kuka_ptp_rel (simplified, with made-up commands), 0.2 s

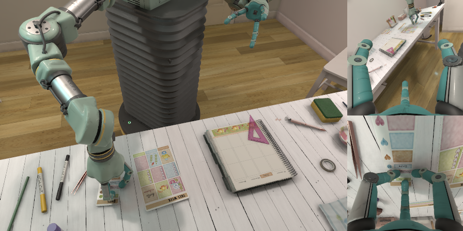R joints 61 78 -75 69 -120 82 138, 418 -664 14, 8 -10 -99, 98 19 6, 24, tips 0 -21 144, 20 13 144, -13 7 143. L joints 31 39 -25 124 -105 69 -132, 428 51 201, 16 -94 -29, -97 -20 12, 142, tips 0 82 147, 71 -41 147, -71 -41 147. Torso joints 290. Camera 721 -786 632, -41 53 -74, 79 62 1

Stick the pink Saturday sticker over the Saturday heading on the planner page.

R: PTP_REL {A1 0.31, A2 0.35, A3 0.08, A4 0.41, A5 -0.21, A6 0.49, A7 -0.13}
R: GRIP(20.4)
R: SET_index({index_x 0.9, index_y 0.6, index_z 0.6})
L: PTP_REL {A1 -0.08, A2 0.06, A3 0.07, A4 0.10, A5 0.04, A6 -0.03, A7 0.00}
